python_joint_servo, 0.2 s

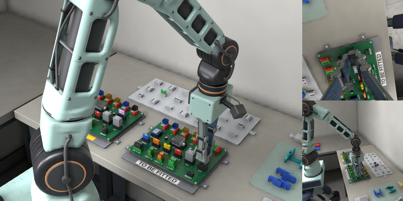R joints 33 10 18 125 -4 45 -105, 382 -104 67, 0 0 -100, -100 -5 0, 14. Torso joints 313. Base. Camera -336 -493 749, 66 51 -55, 63 -78 3
arm.servo_j([0.575, 0.180, 0.309, 2.184, -0.072, 0.787, -1.841])
arm.gripper.move(0.014)
torso.move(0.313)
base.move(0.000, 0.000, 0.000)

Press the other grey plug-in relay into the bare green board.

arm.servo_j([0.562, 0.189, 0.308, 2.190, -0.094, 0.771, -1.822])
arm.gripper.move(0.008)
